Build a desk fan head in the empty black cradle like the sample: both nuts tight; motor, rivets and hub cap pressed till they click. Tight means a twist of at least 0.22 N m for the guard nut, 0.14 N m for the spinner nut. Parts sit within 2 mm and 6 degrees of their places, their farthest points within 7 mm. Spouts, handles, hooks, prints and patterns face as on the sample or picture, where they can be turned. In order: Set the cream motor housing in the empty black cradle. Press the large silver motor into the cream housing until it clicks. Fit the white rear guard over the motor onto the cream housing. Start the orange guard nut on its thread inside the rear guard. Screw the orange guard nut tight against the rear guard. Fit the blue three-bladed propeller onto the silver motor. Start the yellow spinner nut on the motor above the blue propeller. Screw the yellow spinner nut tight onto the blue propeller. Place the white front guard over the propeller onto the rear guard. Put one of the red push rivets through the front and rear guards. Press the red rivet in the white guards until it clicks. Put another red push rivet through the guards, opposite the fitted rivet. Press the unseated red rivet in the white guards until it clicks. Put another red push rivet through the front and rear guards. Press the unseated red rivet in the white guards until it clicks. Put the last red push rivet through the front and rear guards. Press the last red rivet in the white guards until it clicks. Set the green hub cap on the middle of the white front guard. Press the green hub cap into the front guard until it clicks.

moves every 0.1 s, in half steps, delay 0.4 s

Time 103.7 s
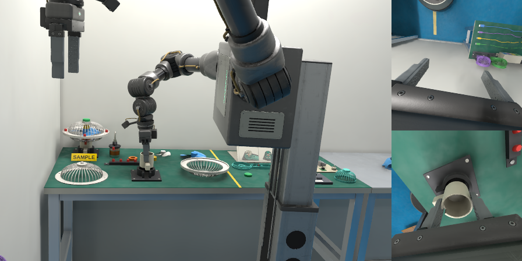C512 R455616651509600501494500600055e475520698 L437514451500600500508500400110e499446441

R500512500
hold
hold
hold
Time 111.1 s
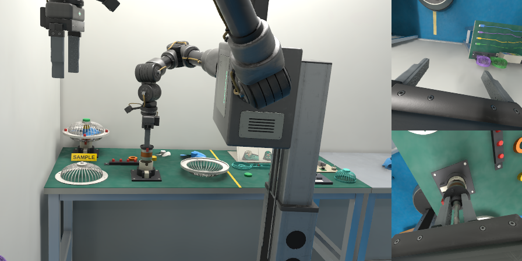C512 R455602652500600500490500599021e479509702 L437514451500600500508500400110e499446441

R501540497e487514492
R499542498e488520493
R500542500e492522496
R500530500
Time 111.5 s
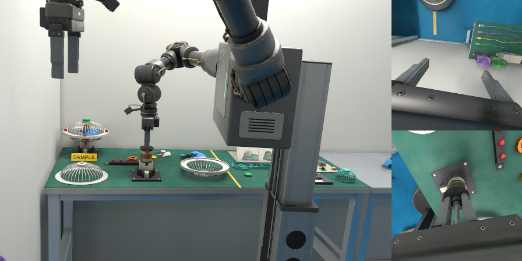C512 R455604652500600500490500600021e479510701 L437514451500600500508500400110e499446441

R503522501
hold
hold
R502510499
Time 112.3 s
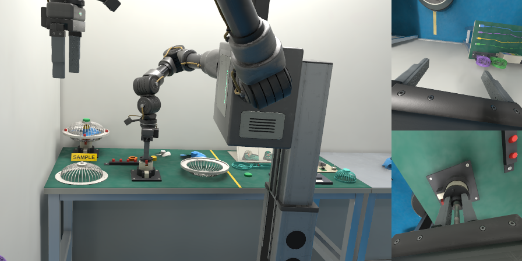C512 R454614652499600499490501600021e477514700 L438514451500600500508500400110e499446441

hold
R502496499500496500500
R502498499
R502502499
R503506501
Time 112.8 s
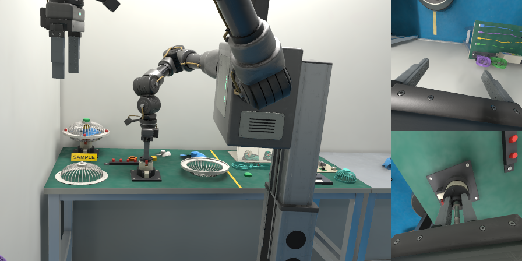C512 R455614652500600499490501599021e477514700 L437514451500600500508500400110e499446441

R502506499
R500504500
hold
hold
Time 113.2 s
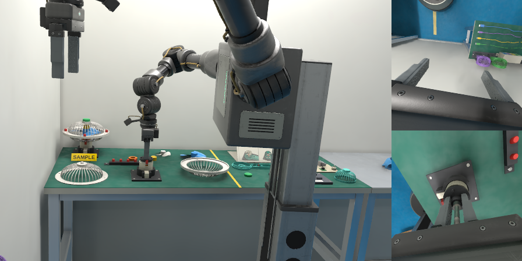C512 R455615652500600499488501599021e477515700 L437514451500600500508500400110e499446441

hold
hold
R500502500
R500508500
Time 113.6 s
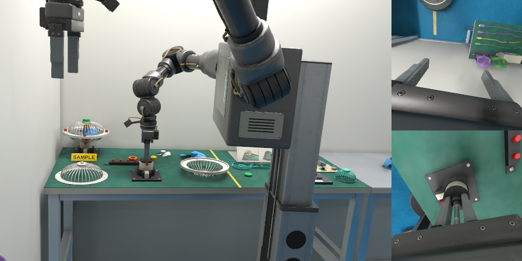C512 R455616652500600499488501599021e476515700 L437514451500600500508500400110e499446441

R502512499
R500516500
R500522500
R500526500
R501526502
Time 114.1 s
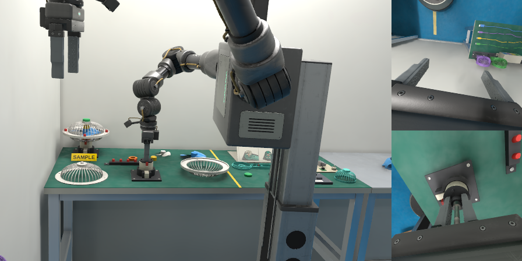C512 R455616652500600499488501599021e476516700 L437514451500600500508500400110e499446441

R501526502499500498500
hold
hold
hold
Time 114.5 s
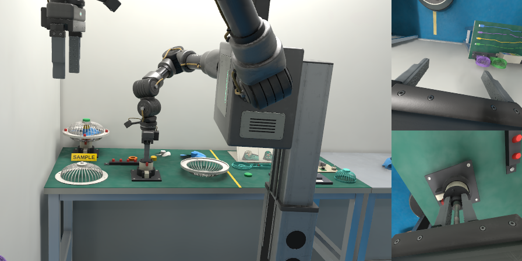C512 R455617651499600500488500599021e476516699 L438514451500600500508500400110e499446441

R501518502
R501512502
R501504502
R501500502499500498515
hold
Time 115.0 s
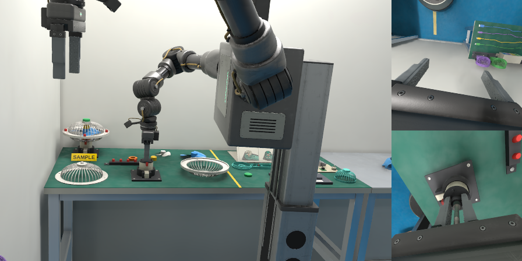C512 R455617651499600500488500599021e476516699 L438514451500600500508500400110e499446441

hold
hold
R500496500
R499486498
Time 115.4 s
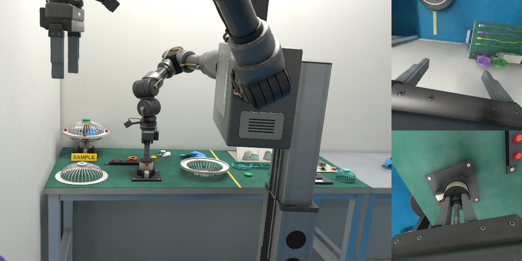C512 R455617652500600500488500599021e476516699 L437514451500600500508500400110e499446441

R499468498
R500442500
R503420501500498500506
R512420507500490500500
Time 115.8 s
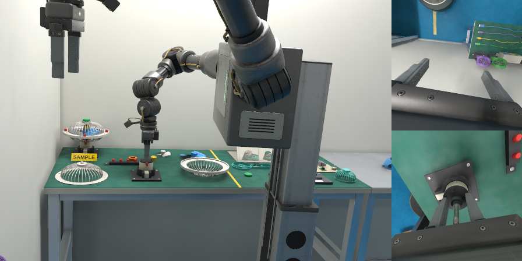C512 R455616652500600499488501599036e476516700 L437513451500600500508500400110e499446441

R524434515502480499500e532464520
R549466535502462499500
R571494553502448499500
R590522570500442500500
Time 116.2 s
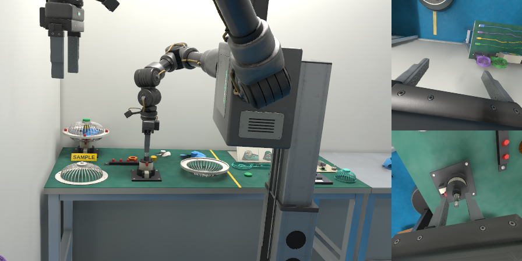C512 R455604652500600499487501599036e479511701 L437514451500600500508500400110e499446441

R595538579500444500500
R599552581500448500500
R597556577500452500500
R591558572500458500500
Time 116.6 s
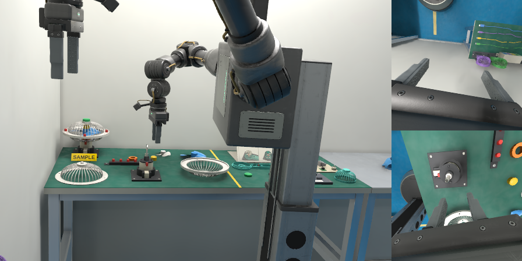C512 R465598659500600500461500592042e490508707 L437514451500600500508500400110e499446441

R585556571502460499500e627514507
R569550557502468499500e597504501
R550540543502476499500e564498499
R524530522501488502500
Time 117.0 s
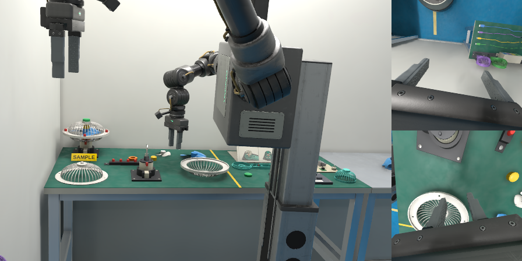C512 R484608675500600499432500573042e518517716 L437513451500600500508500400110e499446441

R509524511
R501514502
R499506498
hold
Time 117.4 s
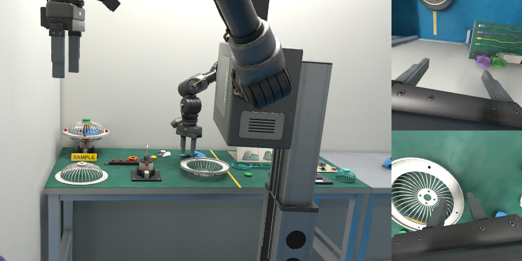C512 R497618685500600500419500558042e538519717 L437513451500600500508500400110e499446441

hold
R497512499
R496524501e471490503
R497528499
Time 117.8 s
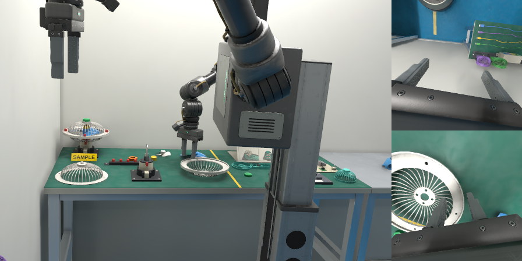C512 R498620686500600500418500558042e539518716 L437514451500600500508500400110e499446441

R498524501
R500514500
R501506502500500500460
R502500499500500500460
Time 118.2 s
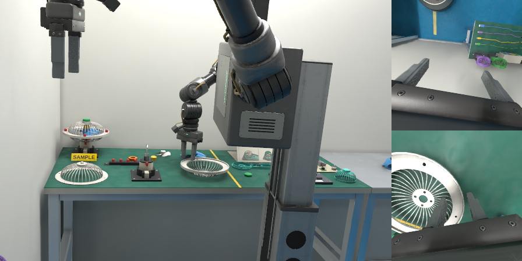C512 R497622686500600500419500558042e537518717 L437514451500600500508500400110e499446441

R499500498500500500460
R499500498500500500468
hold
hold
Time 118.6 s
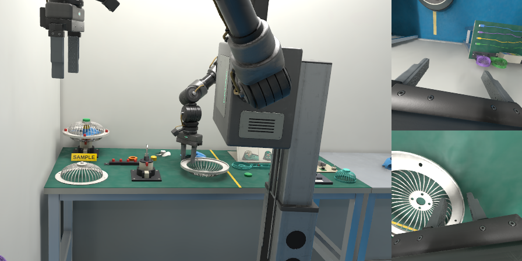C512 R497626686500600500419500558039e534517717 L437514451500600500508500400110e499446441

R500498500
R500486500
R500468500
R500442500
R499426498
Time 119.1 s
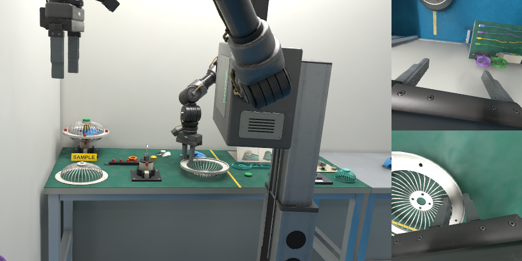C512 R497626686500600500418500558026e533517717 L437514451500600500508500400110e499446441

R498430497
R491450494
R470464479
R444468463
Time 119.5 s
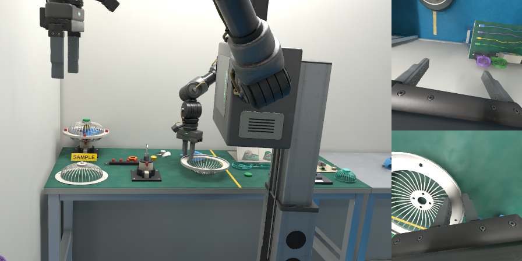C512 R497620686500600500418500558024e538517717 L437514451500600500508500400110e499446441

R416462445499500498500
R403454440
R415456451
R440462468
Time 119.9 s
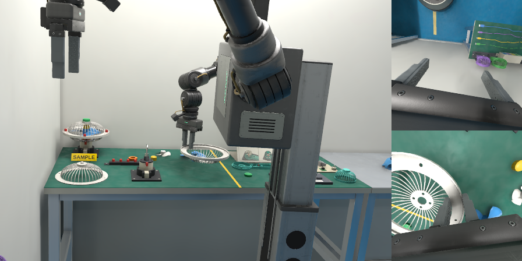C512 R495609684500600500419499558024e539515717 L437513451500600500508500400110e499446441

R455468479
R458468484e453482490 Le502500499
R454466485e453472488
R442452488500502500500e452456486
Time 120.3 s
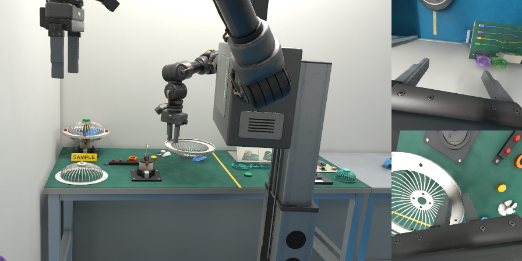C512 R478601674500600500419500558024e516516716 L437514451500600500508500400110e499446441

R435440493e453446483
R426436496500504500500e448442477
R413442500500510500500e445446474
R403458499500516500500e434446465
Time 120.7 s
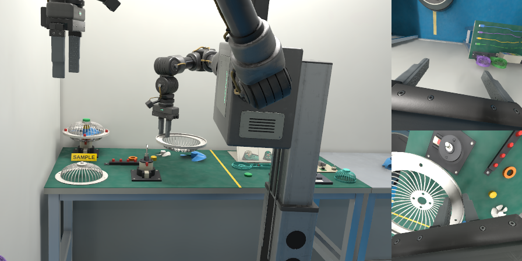C512 R469594670500600500419500558024e507513714 L437513451500600500508500400110e499446441

R406492495500520500500e431458462
R420518491501518502500e438476464
R451532492501512502500
R481528496
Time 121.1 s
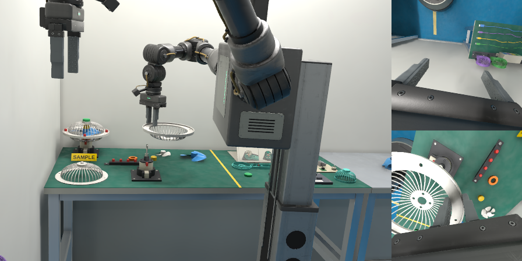C512 R454582669500600500421501561024e496502710 L437513451500600500508500400110e499446441

R497516499498502501500
hold
hold
hold
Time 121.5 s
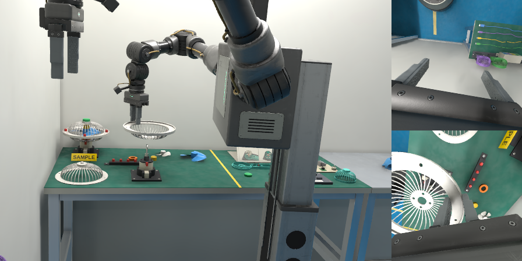C512 R439584668501600500429500570024e484496703 L437514451500600500508500400110e499446441

hold
hold
R503510501499502498500
R503524501498502497500
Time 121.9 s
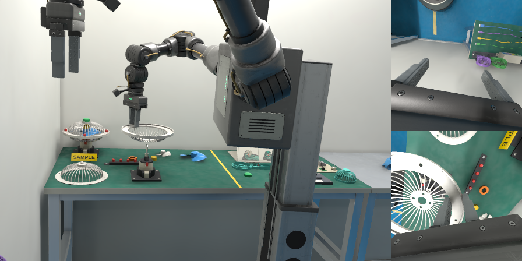C512 R438586668500600500429500571024e484497703 L437513451500600500508500400110e499446441

R502536499497502495500
R502540499
R502540499
R500538500
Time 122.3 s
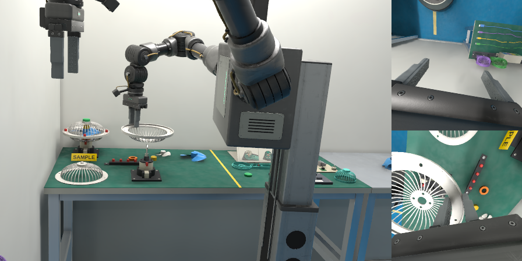C512 R438586668500600500429500571024e483498703 L437514451500600500508500400110e499446441

R500538500
R502538499
R502528499
R500520500e498518501
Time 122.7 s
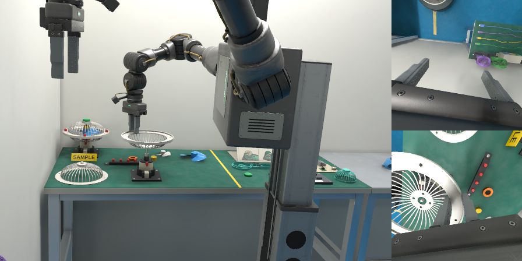C512 R438593668502600499430503571024e482501702 L437514451500600500508500400110e499446441

Re503514505
hold
hold
hold
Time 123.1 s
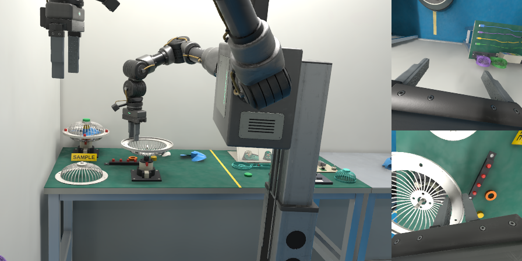C512 R439601668502600499430503571024e480504701 L437514451500600500508500400110e499446441

hold
R499506498
R499514498
R500522500
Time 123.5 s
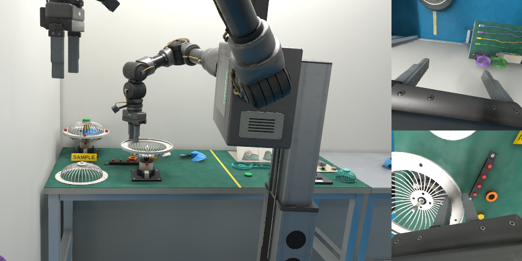C512 R439603668502600498430503571024e480506702 L437514451500600500508500400110e499446441

R500524500
R500520500498500501500e500518500
R502514499e504522502
hold
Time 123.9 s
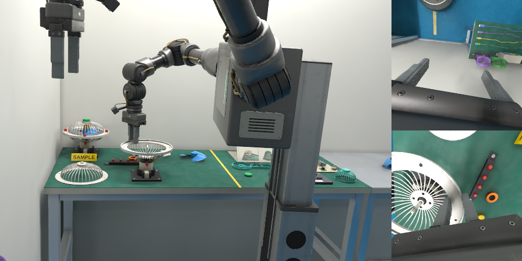C512 R438604668502600499430503571024e480507702 L437514451500600500508500400110e499446441

R500502500
hold
hold
hold
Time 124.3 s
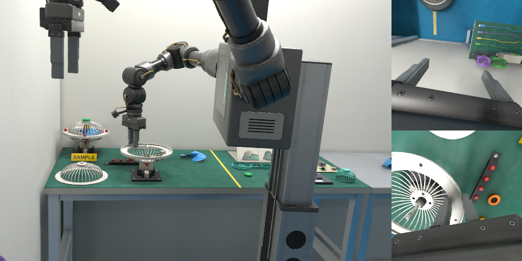C512 R438608668502600498430503571024e479510702 L437514451500600500508500400110e499446441

R502500499500500500513
hold
hold
hold
R500492500
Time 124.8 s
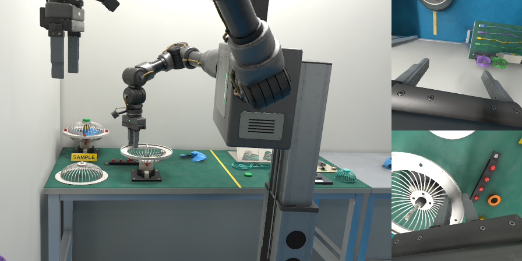C512 R438608668502600498430503571024e480511702 L437514451500600500508500400110e499446441

R500480500
R496466512500496500500
R492460532501488502500
R489472563501472502518
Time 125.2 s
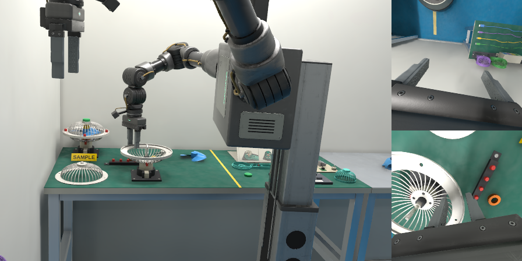C512 R439608668502600498430503571037e480511702 L437514451500600500508500400110e499446441

R487496593501454502500
R486530610503450501500
R485560608501456502500
R487578593501470502500
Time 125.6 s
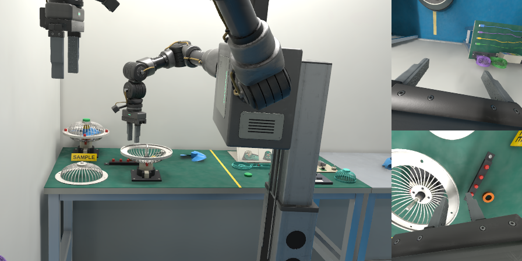C512 R438603670501600498428502569037e482509703 L437514451500600500508500400110e499446441

R491582573501482502500
R495572547
R498560526503496501500
R499548510
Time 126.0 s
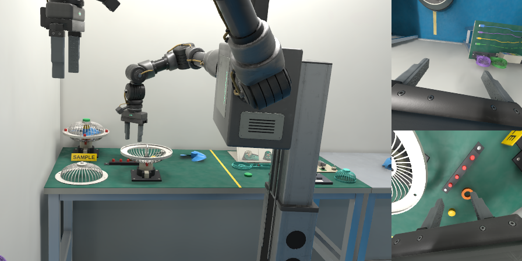C512 R435609692501600499409501542055e486511706 L437514451500600500508500400110e499446441

R498540501
R500530500
hold
hold
